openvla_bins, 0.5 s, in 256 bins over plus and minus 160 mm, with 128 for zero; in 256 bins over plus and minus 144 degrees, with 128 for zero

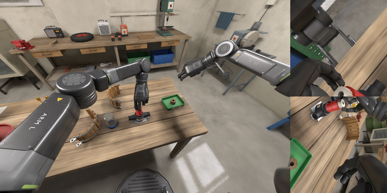R 258 -122 604, 4 19 98, -97 22 -1, 50, tips 15 14 124, 24 79 125, 6 79 125, -10 40 66, -22 39 60. L -36 52 566, 0 69 72, 5 -72 69, 32, tips 17 -23 124, 24 -70 125, 6 -70 126, -10 -43 56, -22 -42 51. Base. Head -4 42. Camera 585, 0 -70 -72

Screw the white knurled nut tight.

128 128 128 128 128 128 134 128 128 128 128 128 128 128 128 128 128 128 128 128 128 128 127 128 128 128 89 88 92 127 128 128 128 126 128 128 127 128 128 131 134 128 129 133 128 128 128 128 128
